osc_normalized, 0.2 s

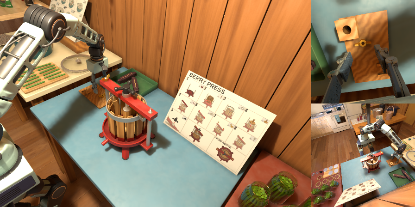R 582 255 68, -1 1 -100, -99 -10 1, 56. Base. Camera 79 -570 787, 58 48 -66, 68 -73 7

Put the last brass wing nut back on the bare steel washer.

[-0.013, -0.075, -0.016, -0.011, -0.007, -0.151, 0.19, 0.000, 0.000, 0.000]
